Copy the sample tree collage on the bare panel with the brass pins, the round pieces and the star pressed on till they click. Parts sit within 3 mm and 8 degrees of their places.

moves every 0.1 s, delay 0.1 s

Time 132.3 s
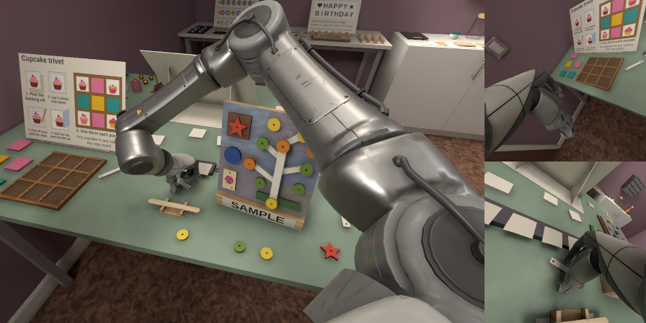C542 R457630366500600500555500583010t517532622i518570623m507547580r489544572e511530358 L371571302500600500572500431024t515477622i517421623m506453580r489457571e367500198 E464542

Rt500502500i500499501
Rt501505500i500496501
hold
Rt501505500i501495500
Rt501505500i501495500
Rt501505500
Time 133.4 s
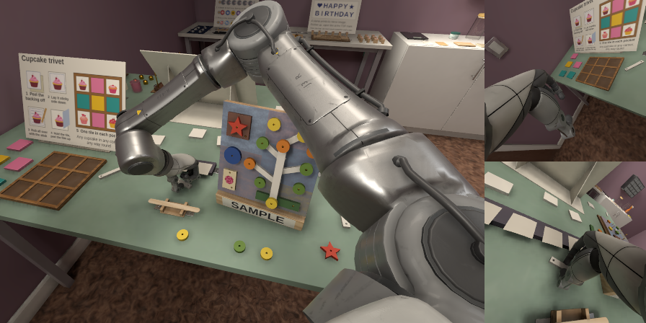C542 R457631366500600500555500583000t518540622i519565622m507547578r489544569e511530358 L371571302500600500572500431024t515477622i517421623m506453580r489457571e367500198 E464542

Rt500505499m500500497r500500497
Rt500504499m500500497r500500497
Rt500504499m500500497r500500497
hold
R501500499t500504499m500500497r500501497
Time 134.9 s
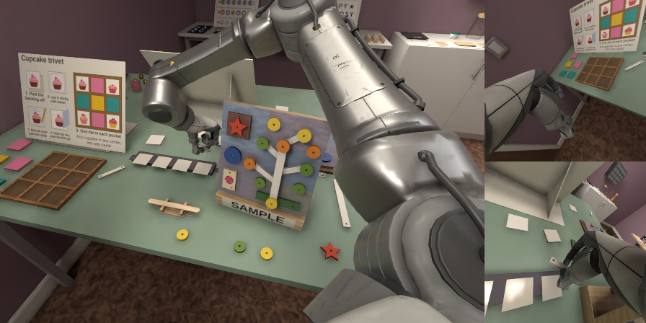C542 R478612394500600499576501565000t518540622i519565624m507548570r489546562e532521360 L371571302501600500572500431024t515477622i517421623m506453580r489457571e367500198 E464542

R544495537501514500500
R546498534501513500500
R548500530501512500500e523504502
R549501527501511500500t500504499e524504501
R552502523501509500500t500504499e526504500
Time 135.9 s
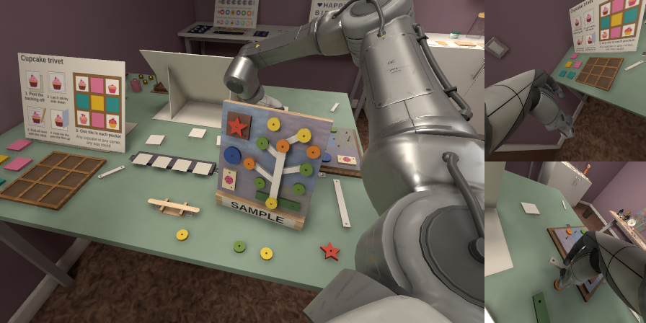C542 R528614419499600500592501539000t518540622i519565624m507548570r489546562e564524359 L371570302500600500572500431024t515477622i517421623m506453580r489457571e367500198 E464542

R555502515t500504499
R553501515500499499500t499504498
R547501512t500505498
R538501510501498500500t499505498e515501495
R526501507501498500500t499504499
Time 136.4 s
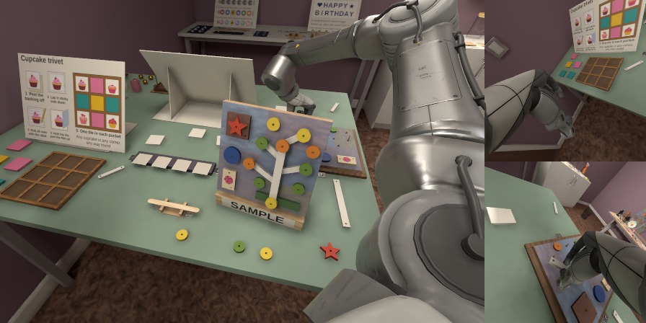C542 R553616427500600499592500540000t518540622i519565624m507548570r489546562e577526355 L371570302500600500572500431024t515477622i517421623m506453580r489457571e367500198 E464542

R516500504t499504499
R509500501500499500500t499504499
R503500500501499500500t499505498
Rt499505498
Rt499505498
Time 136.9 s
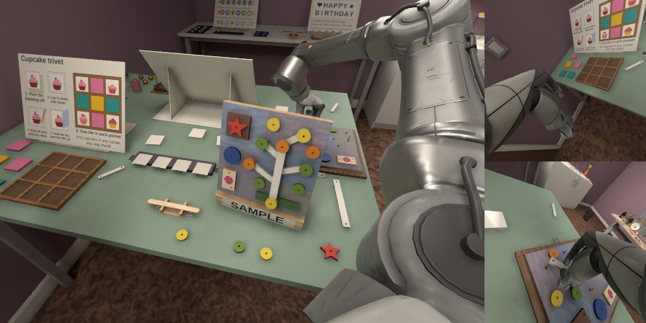C542 R558617429500600500591500542000t518540622i519565624m507548570r489546562e580526354 L371571302500600500572500431024t515477622i517421623m506453580r489457571e367500198 E464542

Rt499504499
R500499498t499504499
Rt499504499
Rt499505498
Rt499505498
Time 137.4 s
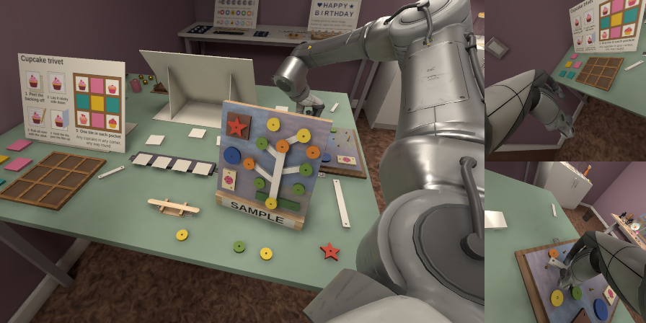C542 R558617428500600500591500542001t518540623i519565624m507548570r489546562e580526354 L371571302500600500572500431024t515477622i517421623m506453580r489457571e367500198 E464542

Rt499505498
Rt499504499
Rt499504499
R499498498t499504499
Rt499505498
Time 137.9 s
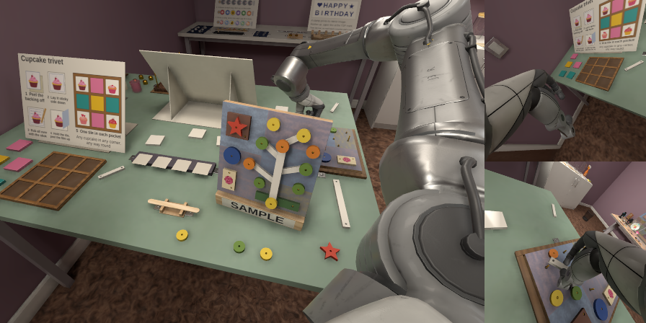C542 R558617428500600500591500542001t518539623i519565624m507548570r489546562e580526354 L371571302500600500572500431024t515477622i517421623m506453580r489457571e367500198 E464542

R499498498t499505498
Rt499505498
Rt499504498
Rt499504499
R500500498t499504499
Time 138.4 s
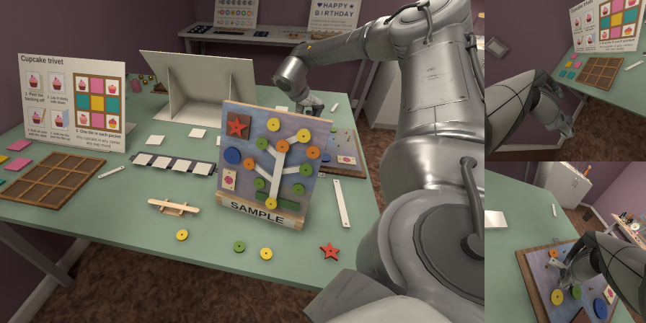C542 R558617428500600500591500542001t518540622i519564624m507548570r489546562e580526354 L371571302500600500572500431024t515477622i517421623m506453580r489457571e367500198 E464542

R499503498t499504499
R499504498t499505498
R500503499t499505498
R501502499t499505498
R501502498t499504499
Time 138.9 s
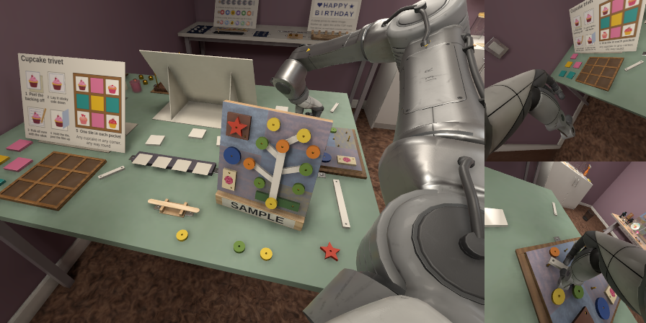C542 R558619428500600500591500542001t518540622i519564624m507548570r489546562e580527355 L371571302500600500572500431024t515477622i517421623m506453580r489457571e367500198 E464542

R501503498t499504499
R501504499t499504499
R500505499t499505498
R500506498t499505498
R500506498t499505499
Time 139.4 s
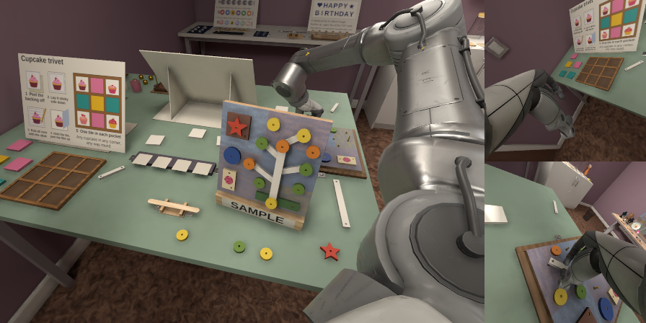C542 R558622428500600500591500542000t518539622i519564623m507548570r489546562e579528355 L371571302500600500572500431024t515477622i517421623m506453580r489457571e367500198 E464542

R500505499t499504499
R500505499t499504499
R500505499t499505498
R499504499t499505498
Rt499505498
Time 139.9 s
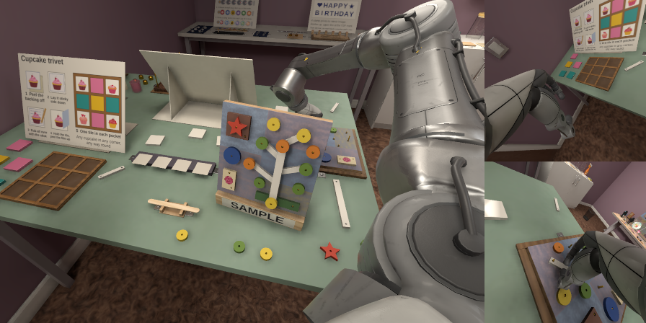C542 R558625428500600500591500542001t518539623i519564623m507548570r489546562e578530356 L371571302500600500572500431024t515477622i517421623m506453580r489457571e367500198 E464542

Rt499505498
R500499498t499505499i501495498
Rt499504499
Rt499502499i500498499 L503505506t500496500i500503500
R500498499t500500499i499500500 L508515521500501500500t501495500i501505500
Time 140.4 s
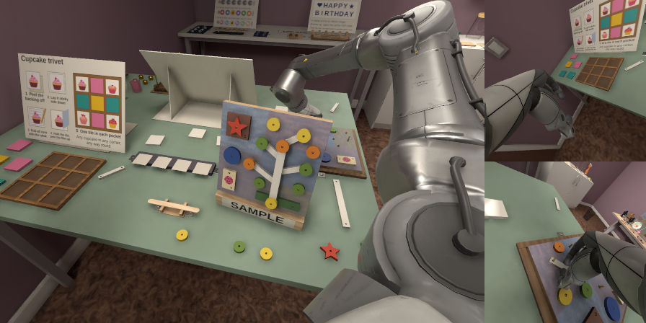C542 R558625428500600500591500542001t518539623i519565623m507548570r489546562e578530356 L372572304500600500572500431021t515475622i517423623m506453580r489457571e367500200 E464542

R500498499t500499500i500501500 L511523534500502500500t501495500
R500497499 L513527540500502500500t501495500i501505500
R500496499t500499500i500501500 L514528540501502500500t500499500i500501500e503511551
R500493499t500498500i500501500 L515528540501502501500t500495499i500506499m500500499r500500499e505512550
R499485498t499495500i499505500m500500501 L514527540501502501500t500499500i500501500m500500501r500500501e507516550
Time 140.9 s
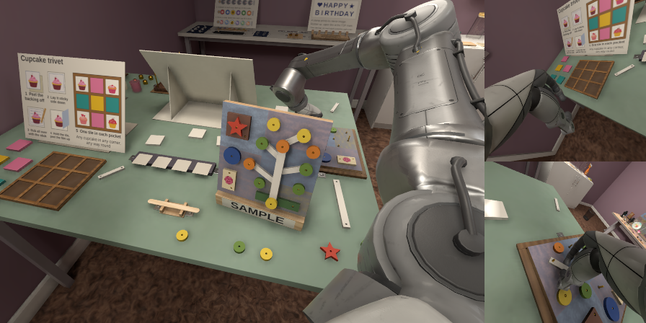C542 R558624428500600500591500542003t517537623i519566624m507548570r489546562e579529356 L378585322500600499570499429014t516470622i518428623m507453580r489457571e368505223 E464542

R498474498500499500500t499494500i499504500m500499505r500499504 L514528541501502500500t500497499i500503499m500500501r500499500e508519548
R489465496500494500500t500497500i500502500m500500506r500499506 L514528541502502500500t500491498i501508497m500500498r500499498e510521547
R475463494500487500500t499496500i499503500m500500507r500499506 L514528540501502500500t500500501i500501500m500500501r500500499
R462468492500483500500t499493500i499506500m500500505r500499505 L514527540501502500500t500502501m500500501r500501501
R452477492500483500500t499491500i499508500m500499504 L514526541501502500500t499505501i499496502
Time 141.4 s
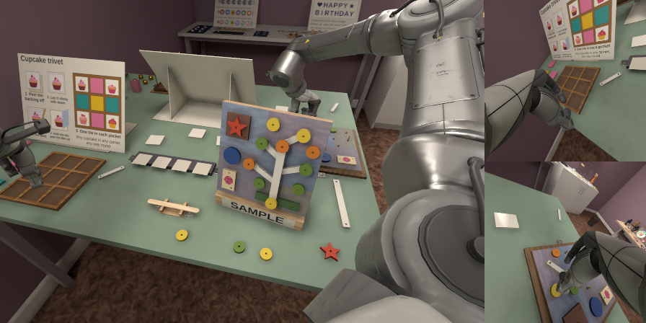C542 R546608426500600500581500558015t516529623i517574624m507547578r489544569e581522352 L386601347500600499567499426009t517467622i518431623m507453580r489457571e373515247 E464542

R446485492499484499500r500499502 L514526542502503500500r500500501
R444490492499486499500i500502500r500500501e470494510 L514525543e522527541
R443492492500487500500r500500501e468494510 L515523543501502501500e527526541
R443493491500488501500e467496510 L516520544501502501500e530528540
R443495491500488501500 L515520540e528530535
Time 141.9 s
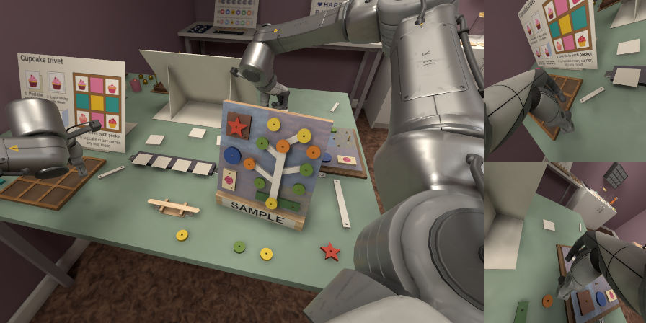C542 R520604422500600500566500575022t515524622i517578624m507547580r489543571e568518356 L393613367500600499564499423011t517469622i518430624m507453580r489457571e385528267 E464542

R443496490500488500500 L511520533502502500500e524529528
R444496488500487500500 L507519522
R444496487500487501500 L503515511
R444497485500486501500 L502510504
R445498483500485500500 L500505501
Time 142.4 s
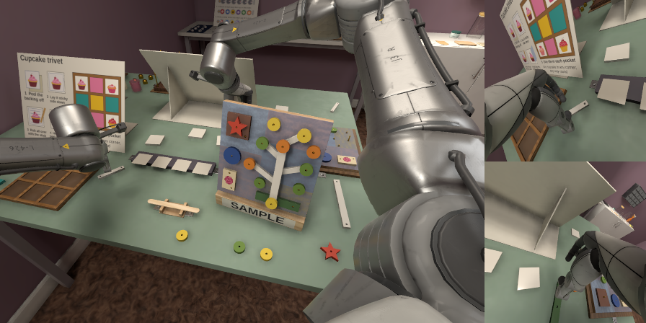C542 R490603417500600500547500588022t515524622i517577624m507547580r489543571e551518359 L397622378501600500563499422011t516469622i518430624m507453580r489457571e392538276 E464542

R446499481500484500500
R448499479500482501500
R450500476500481501500e472500500 L500499498500501500500
R454501473500481501500
R458501471501481501500 L500499498
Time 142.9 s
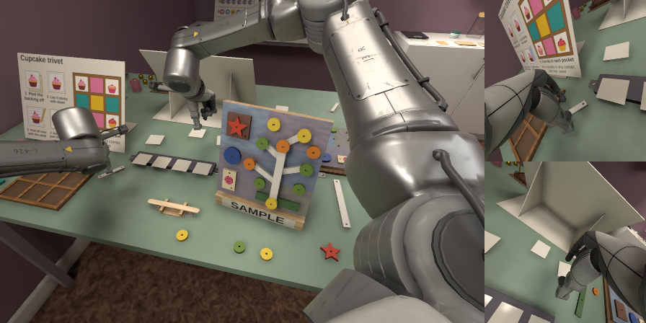C542 R464603405500600499517501599022t515524622i517577624m507547580r489543571e537517359 L397623378500600500562500422011t516469622i518430624m507453580r489457571e393538276 E464542

R464502470501480500500
R469503467500480500500
R474503465500481501500
R480504462500481501500
R485505459499480500500
